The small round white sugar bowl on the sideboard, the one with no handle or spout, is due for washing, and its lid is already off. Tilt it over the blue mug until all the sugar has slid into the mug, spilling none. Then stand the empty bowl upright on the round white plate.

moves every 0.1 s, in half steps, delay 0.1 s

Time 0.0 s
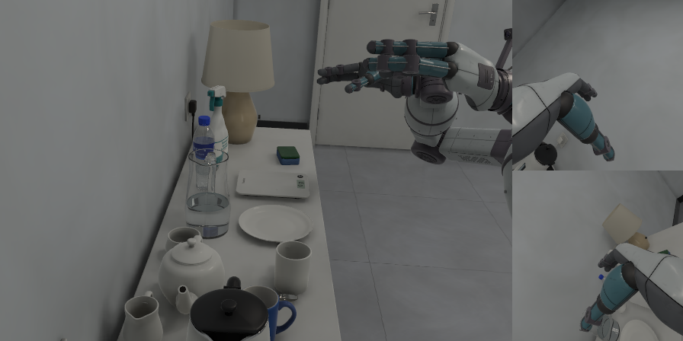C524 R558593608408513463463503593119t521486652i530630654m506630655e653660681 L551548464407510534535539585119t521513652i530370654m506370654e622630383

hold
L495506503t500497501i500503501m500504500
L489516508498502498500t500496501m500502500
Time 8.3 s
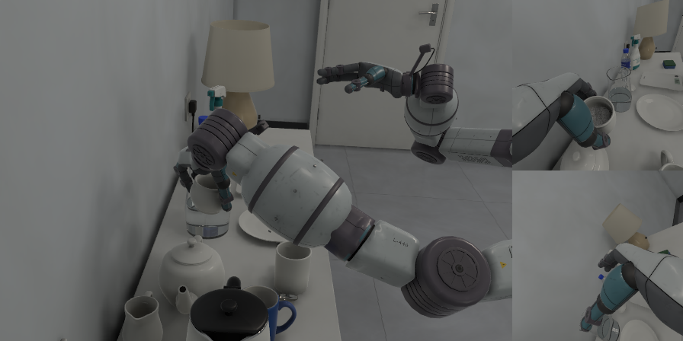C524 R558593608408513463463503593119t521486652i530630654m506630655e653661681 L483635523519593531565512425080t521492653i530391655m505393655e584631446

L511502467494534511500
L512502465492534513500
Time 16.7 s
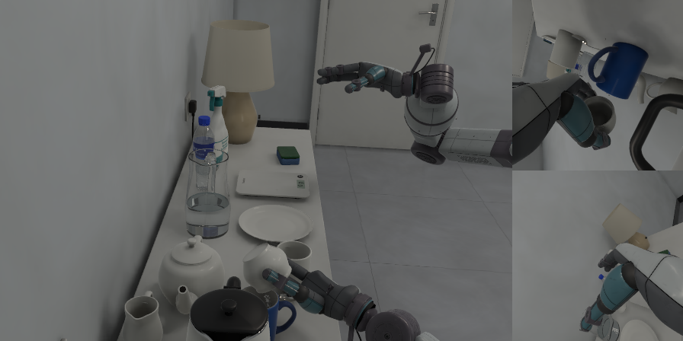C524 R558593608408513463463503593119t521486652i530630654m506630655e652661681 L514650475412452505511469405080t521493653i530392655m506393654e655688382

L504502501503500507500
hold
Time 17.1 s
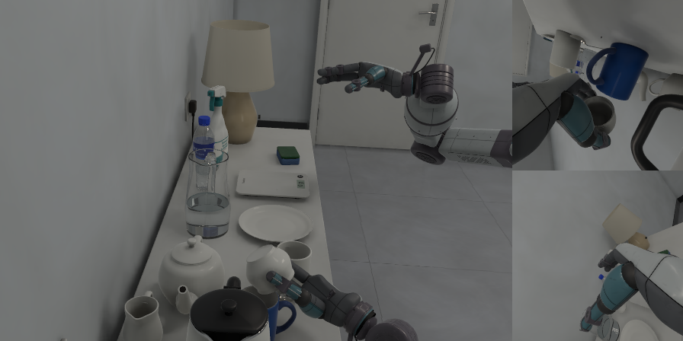C524 R558593608408513463463503593119t521486652i530630654m506630655e652661681 L515650475415447504513473405080t521493653i530392655m506393654e656692385

hold
hold
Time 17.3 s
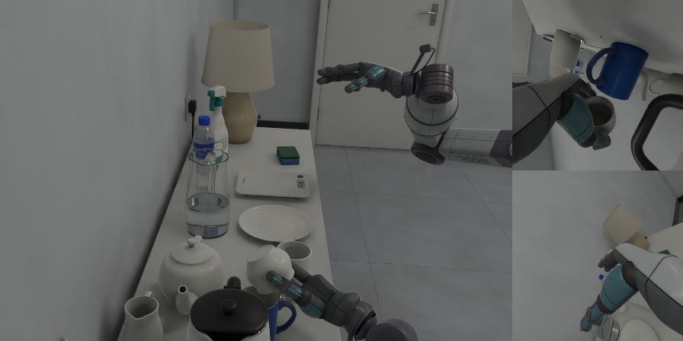C524 R558593608408513463463503593119t521486652i530630654m506630655e652661681 L515650474415447504513473405080t521493653i530392655m506393654e656692385

L500498500
hold
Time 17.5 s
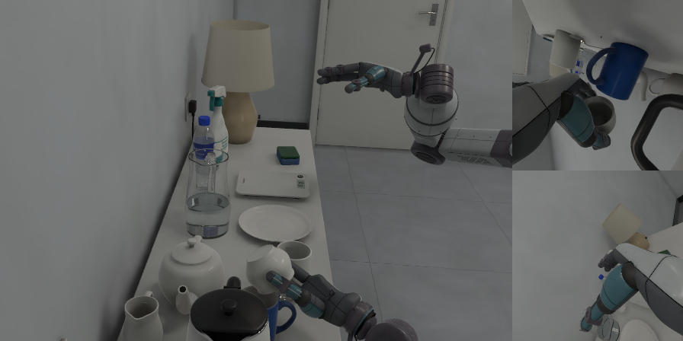C524 R558593608408513463463503593119t521486652i530630654m506630655e652661681 L515650474415447504513473405080t521493653i530392655m506393654e656692385

hold
hold
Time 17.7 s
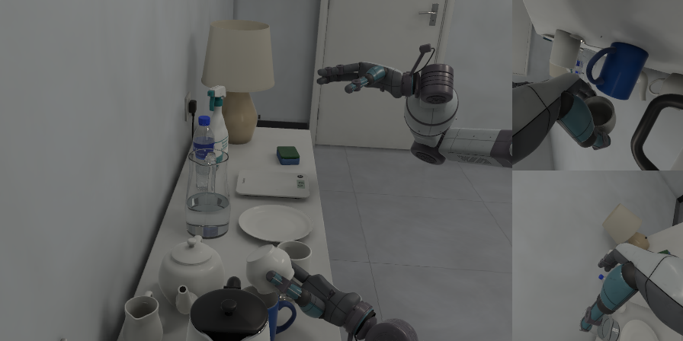C524 R558593608408513463463503593119t521486652i530630654m506630655e652661681 L515650474415447504513473405080t521493653i530392655m506393654e656692385

hold
L498496502497500495500
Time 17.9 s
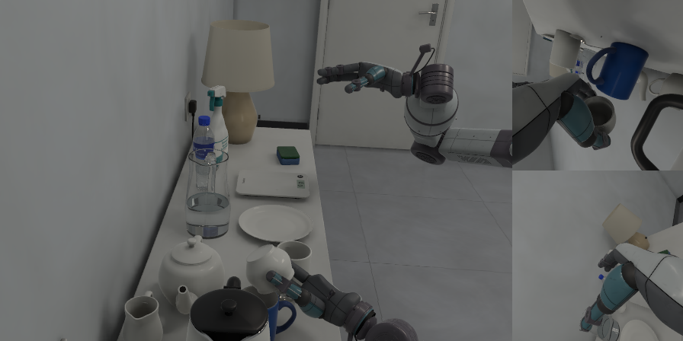C524 R558593608408513463463503593119t521486652i530630654m506630655e652661681 L515650474415447504513473405080t521493653i530392655m506393654e656692385

L493494503496500489500
L489488502491498478500
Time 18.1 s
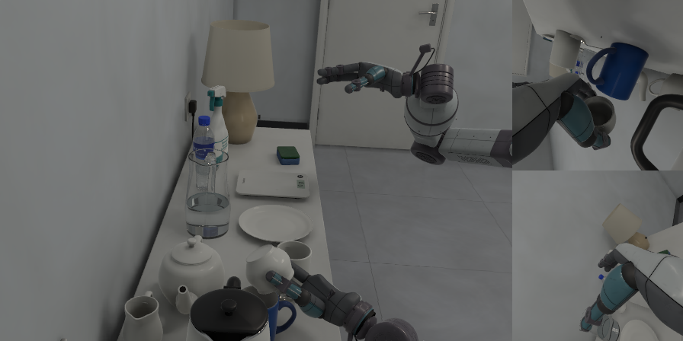C524 R558593608408513463463503593119t521486652i530630654m506630655e652661681 L514650475415448504513472405080t521493653i530392655m506393654e656691384

L485486506489496470500
L483478505487496466500
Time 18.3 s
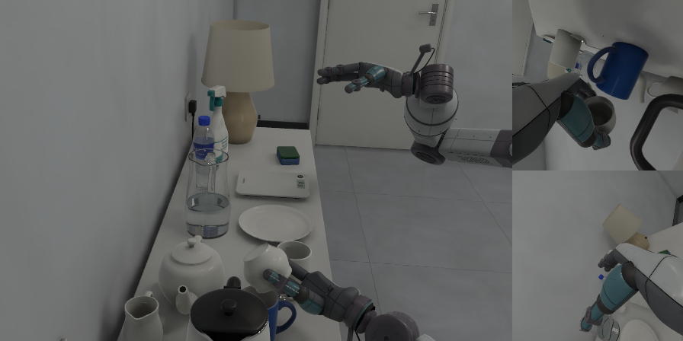C524 R558593608408513463463503593119t521486652i530630654m506630655e652661681 L513650475411454505511468406080t522493653i530392655m506393654e654687382

L481480507486498463500
L479478505486498463500e450410484
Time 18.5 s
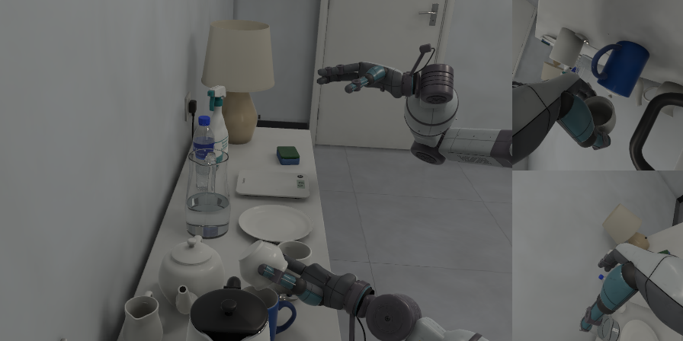C524 R558593608408513463463503593119t521486652i530630654m506630655e652661681 L511648476406466505508463408080t521493653i530392655m506393654e649678379

L481478507488498462500e448426498
L487466516496502463500e446434505
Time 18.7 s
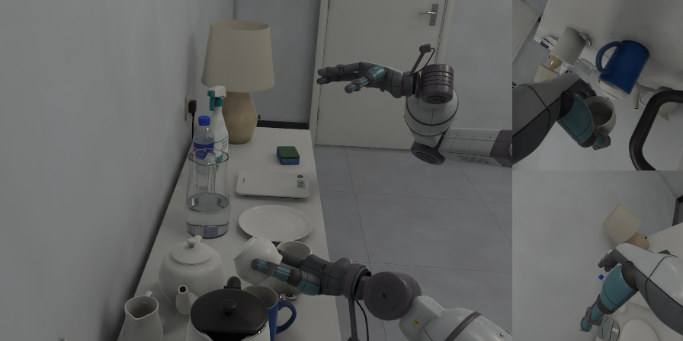C524 R558593608408513463463503593119t521486652i530630654m506630655e652661681 L509647476402479506504457410080t521493653i530392655m506393654e644669377

L492454523504506464500e447442512
L501456541511508467500e450460520
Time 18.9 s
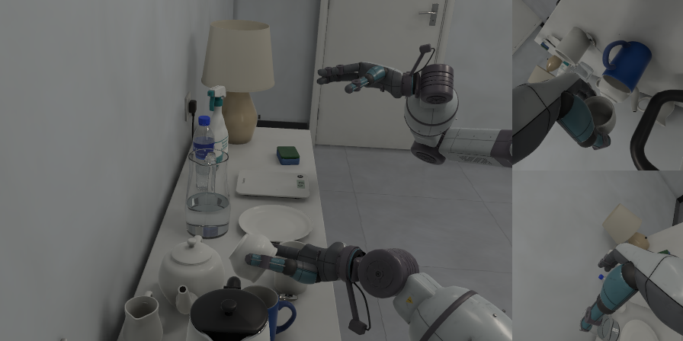C524 R558593607408513463463503593119t521486652i530630654m506630655e652661681 L507644478400492506498454411080t522493653i530392655m506393654e639662378

L509466556517510468500
L510478560520510467500
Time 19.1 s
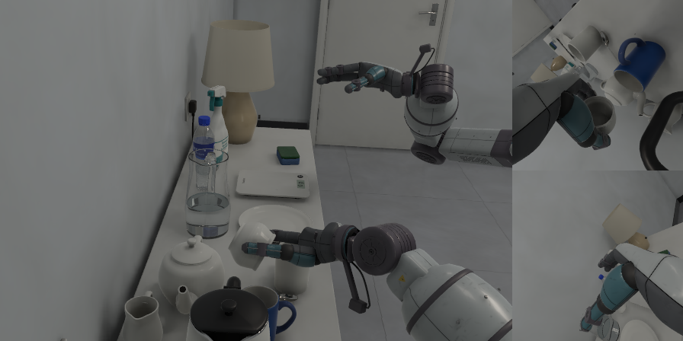C524 R558593608408513463463503593119t521486652i530630654m506630655e653661681 L507640482401504509490458410080t521493653i530392655m506393654e633657380

L507486558522508467500
L505492554522506467500
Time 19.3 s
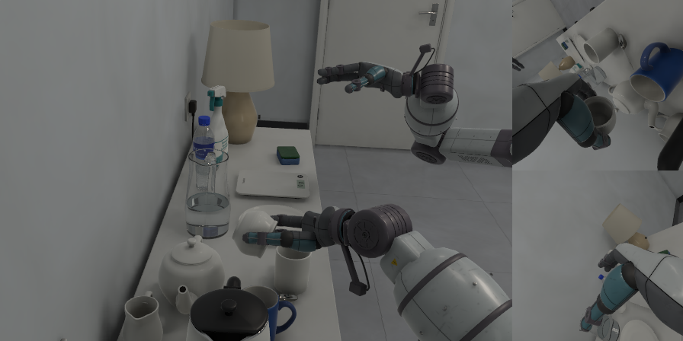C524 R558593608408513463463503593119t521486652i530630654m506630655e653661681 L508638489402516514482467407080t522493653i530392655m506393654e628656383

L507494554521506469500
L508494552523504469500
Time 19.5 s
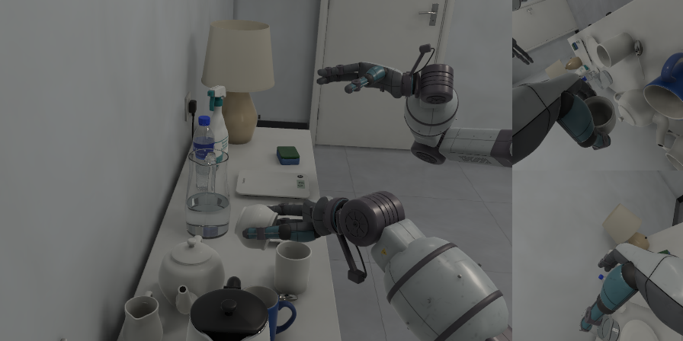C524 R557593608408513463463503593119t521486652i530630654m506630655e653661681 L509638495405527517476477406080t522493653i530392655m506393654e624656387

L506498550523502469500
L505500545521500469500
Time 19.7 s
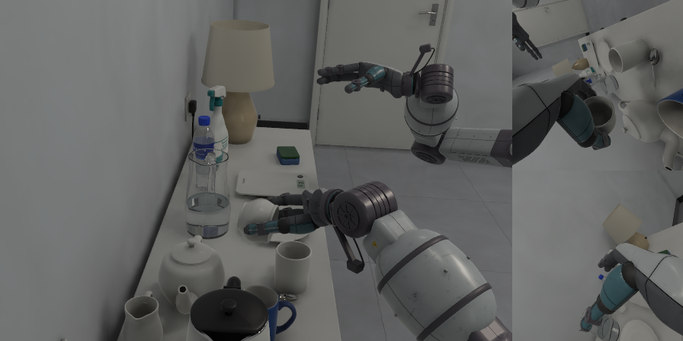C524 R558593608408513463463503593119t521486652i530630654m506630655e653661681 L510638501409536522473488405080t521493653i530392655m506393654e620657390

L505502545522500467500
L505502545524498467500
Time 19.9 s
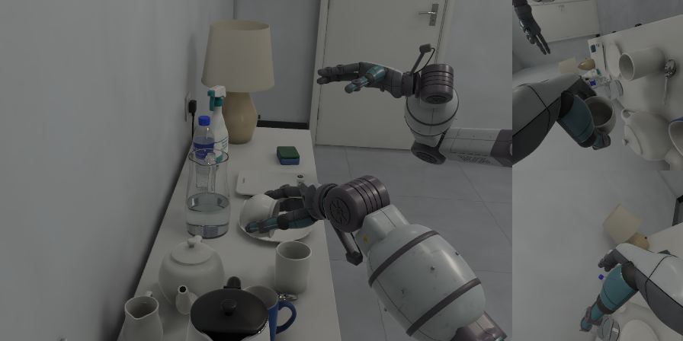C524 R558593608408513463463503593119t521486652i530630654m506630655e653661681 L511638506414545525472499404080t521493653i530392655m506393654e617657394

L505502545523498469500e477506527
L505504543521496469500
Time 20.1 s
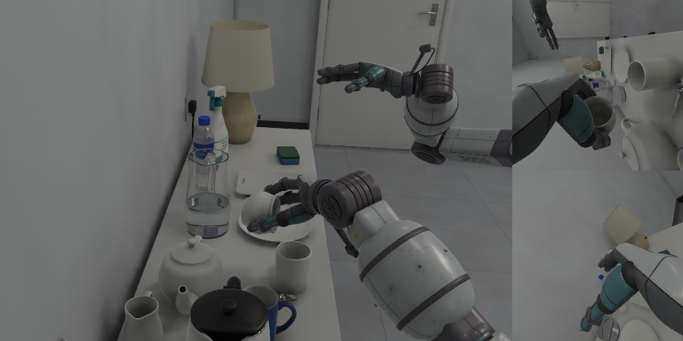C524 R558593608408513463463503593119t521486652i530630654m506630655e653661681 L512639511420553529473511404080t521493653i530392655m506393654e614658397

L505504541521494469500
L505504543521492469500
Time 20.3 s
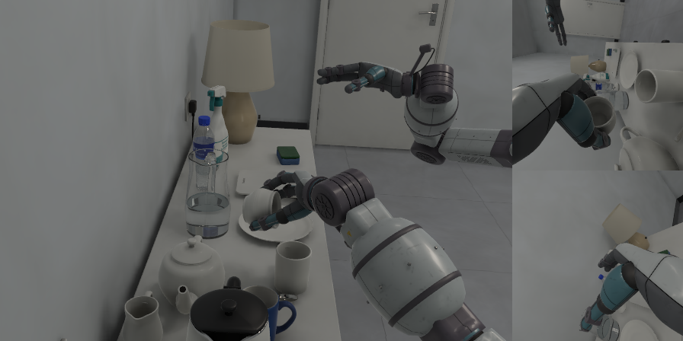C524 R558593608408513463463503593119t521486652i530630654m506630655e652661681 L512640516426560532476521405080t521493653i530392655m506393654e612659400

L503506541521492469500
L505506541521490469500
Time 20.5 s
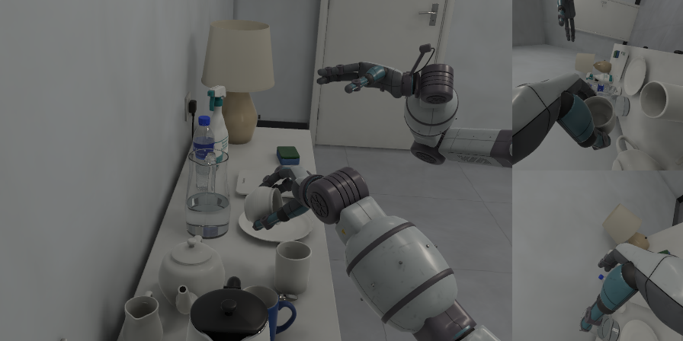C524 R558593608408513463463503593119t521486652i530630654m506630655e652661681 L513640520433566535482531407080t521493653i530392655m506393654e610660403

L504508539519488469500
L505508541519488471500
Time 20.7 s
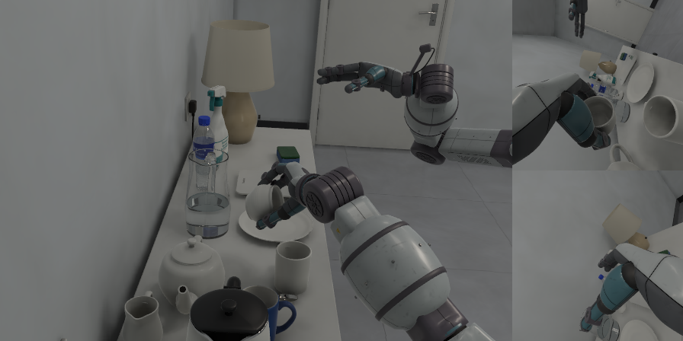C524 R558593608408513463463503593119t521486652i530630654m506630655e652661681 L514641525440570538490540409080t521493653i530392655m506393654e608661406

L504508539519486471500i499521499m501510500
L504508539519484471500e491506517
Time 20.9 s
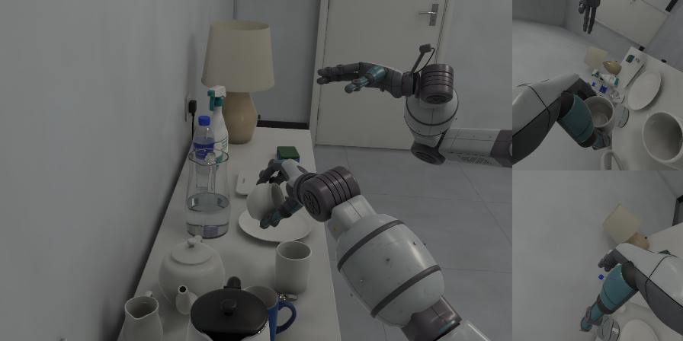C524 R558593608408513463463503593119t521486652i530630654m506630655e652661681 L515643529447574540499547412080t521493653i530392655m506393654e607663409

L504508539519484471500
L505508541517482470500
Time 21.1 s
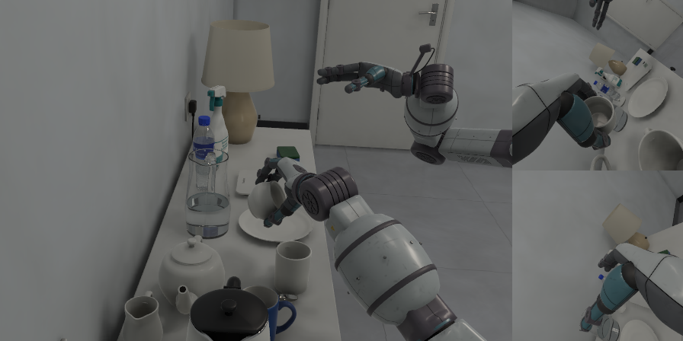C524 R558593608408513463463503593119t521486652i530630654m506630655e652661681 L515644534453577542510552415080t521493653i530392655m506393655e606663411

L505512541515482470500
L506510539515480472500
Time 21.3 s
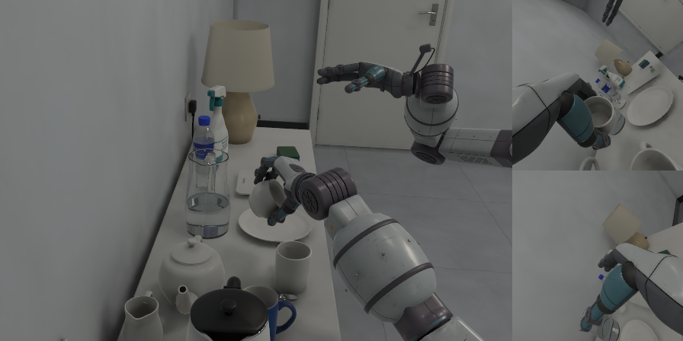C524 R558593608408513463463503593119t521486652i530630654m506630655e652661681 L516645538460580545522556420080t521493653i530392655m506393655e605664413

L506512539515478472500
L505512541515478472500
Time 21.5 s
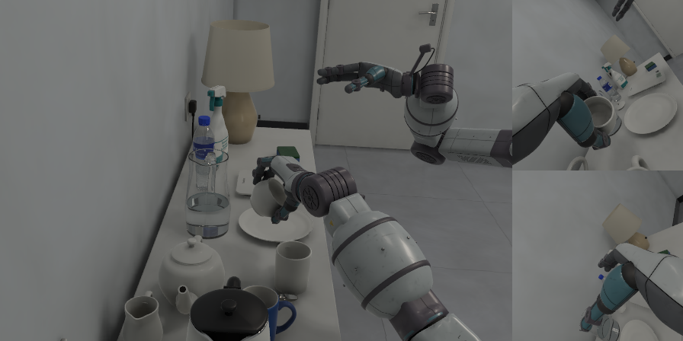C524 R558593608408513463463503593119t521486652i530630654m506630655e652661681 L517647543465582546534557425080t521493653i530392655m506393655e604666416

L505514541513478472500
L505514541511476471500
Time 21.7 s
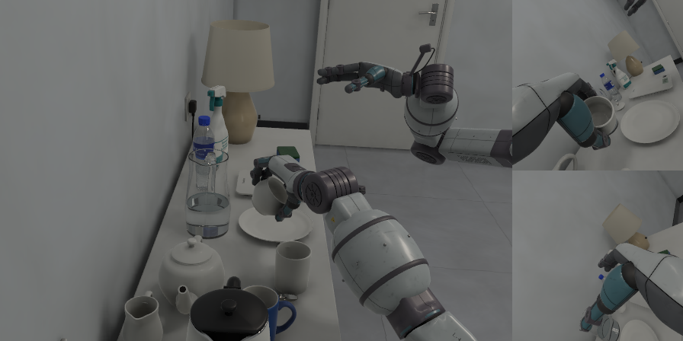C524 R558593608408513463463503593119t521486652i530630654m506630655e652661681 L517648547470583548546556431080t521493653i530392655m506393655e603667419

L505516541510474473500
L507516542510474473500
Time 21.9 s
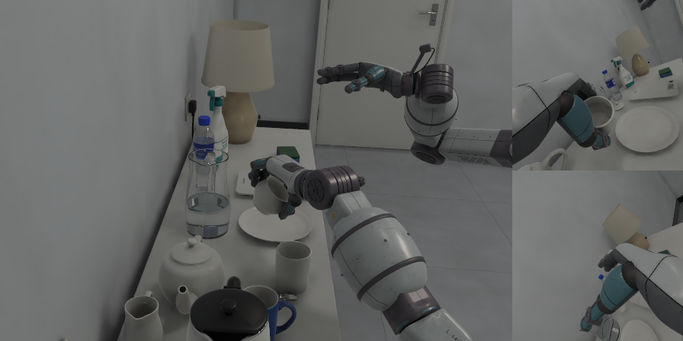C524 R558593608408513463463503593119t521486652i530630654m506630655e652661681 L518650552476584549558553438080t521493653i530392655m506393655e601669423

L507516542508474473500
L505518543506474473500
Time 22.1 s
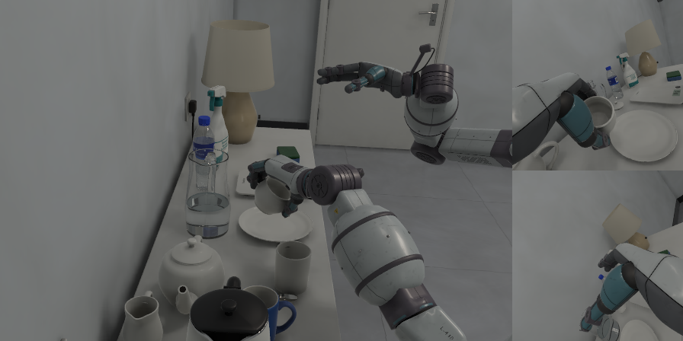C524 R558593608408513463463503593119t521486652i530630654m506630655e652661681 L519652556479584550568549446080t521493653i530392655m506393655e600672428

L507520546504472474500
L507522546502472474500e485508554
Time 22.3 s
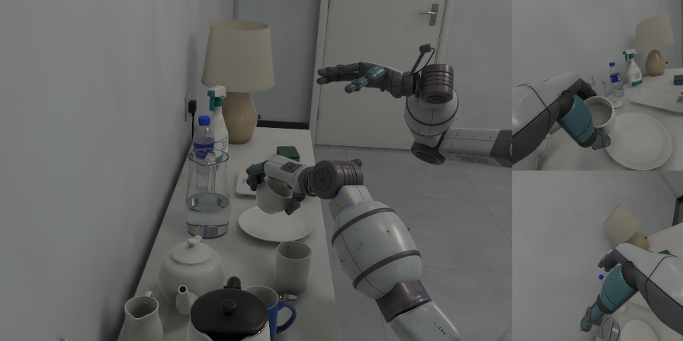C524 R558593608408513463463503593119t521486652i530630654m506630655e652661681 L520654561484585551578542454080t521493653i530392655m506393655e599674433

L507522546502472474500e485504556
L507524546502470476500e486506561
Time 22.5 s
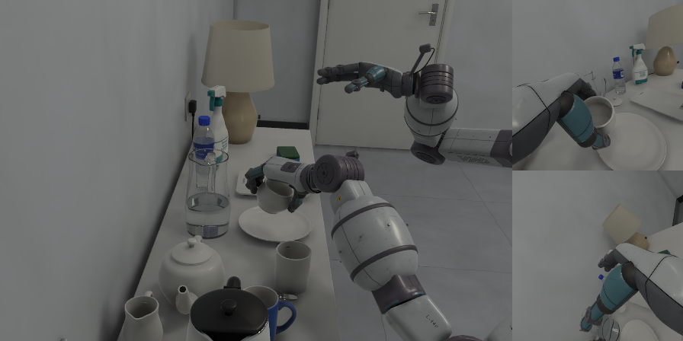C524 R558593608408513463463503593119t521486652i530630654m506630655e652661681 L520656566487586550586535463080t521493653i530392655m506393655e597675439

L509530546500470476500
L508534548498470475500
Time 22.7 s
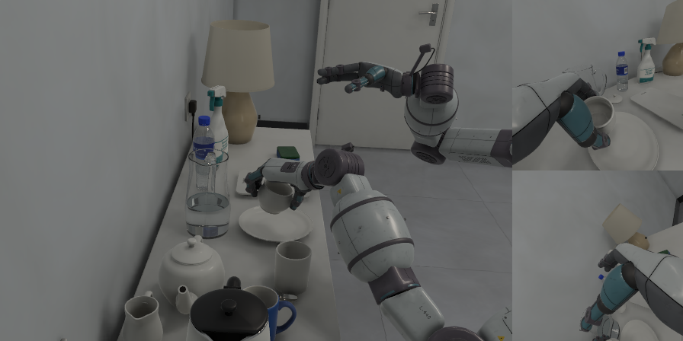C524 R558593608408513463463503593119t521486652i530630654m506630655e652661681 L521659571490586550593526474080t521493653i530392655m506393655e596676446

L506538548496470475500t503467496m501511498
L507544542496472477500
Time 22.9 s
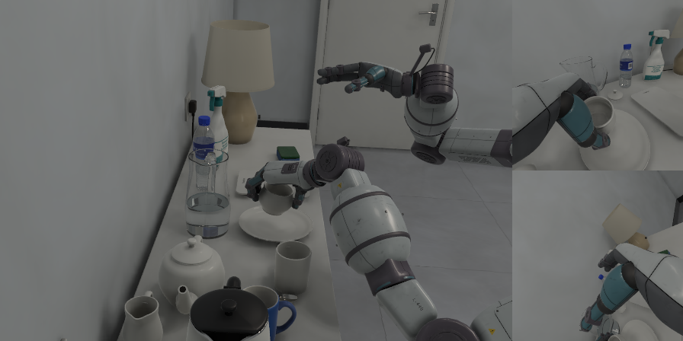C524 R558593608408513463463503593119t521486652i530630654m506630655e652661681 L522663576493587549597517484080t521493653i530392655m506393655e595677453

L506548535495474481500
L505548521494480485500e498506536
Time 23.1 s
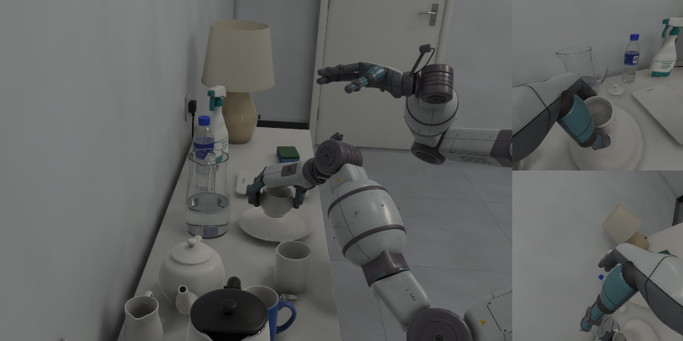C524 R558593608408513463463503593119t521486652i530630654m506630655e652661681 L523668580496588547600508495080t521492653i530392655m506393655e594678461

L502540511495488491500
L500532502
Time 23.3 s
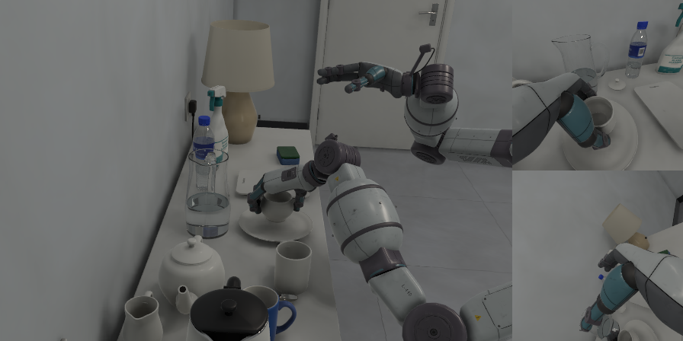C524 R558593608408513463463503593119t521486652i530630654m506630655e652661681 L523673583497589545600502503080t522492653i530392655m506393655e594679465

L500524500500498500500
L500516498
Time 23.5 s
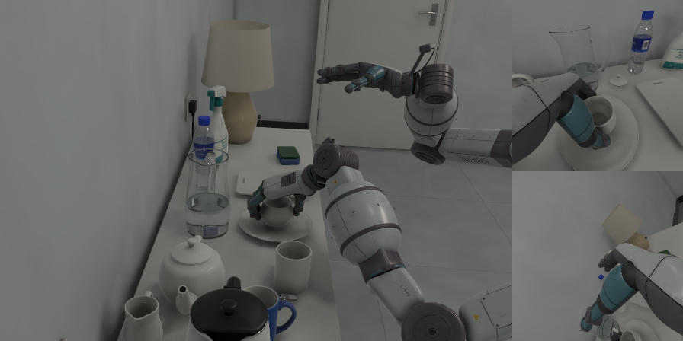C524 R558593608408513463463503593119t521486652i530630654m506630655e652661681 L523677583498590544600500505080t522492653i530392655m506393655e594680466

L502510500500500500500
hold
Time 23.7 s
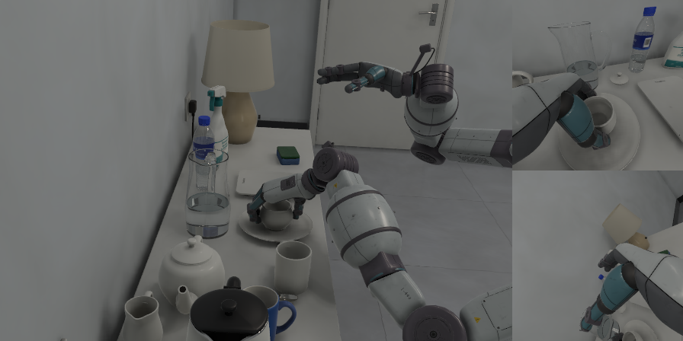C524 R558593608408513463463503593119t521486652i530630654m506630655e652661681 L523679583497590544600500505080t522492653i530392655m506393655e595681466

L500504500
hold
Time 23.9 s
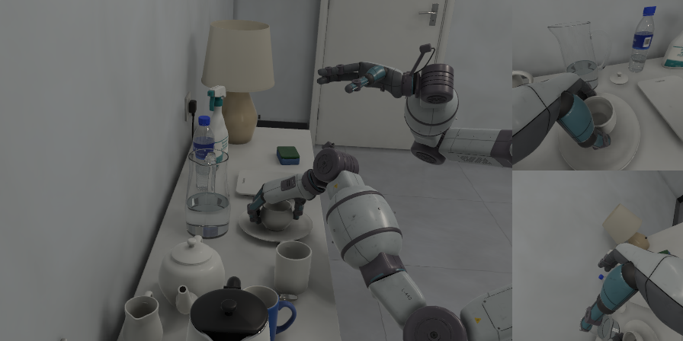C524 R558593608408513463463503593119t521486652i530630654m506630655e652661681 L524679583497590544600500505080t522492653i530392655m506393655e595681466

hold
L500506500t500483500i499511500m501505500
Lt499500500i500501500m500501500
Lt500501500i500499500m500499500
hold
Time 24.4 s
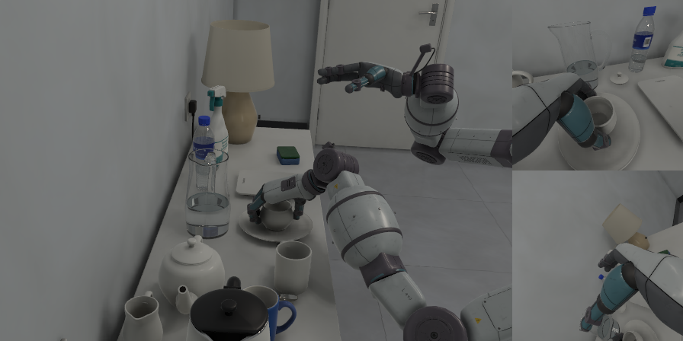C524 R558593607408513463463503593119t521486652i530630654m506630655e652661681 L523679583497590544600500505082t522494653i530391655m506392655e595682466

Lt500499500i500499500m500499500
Lt500501500m500499500
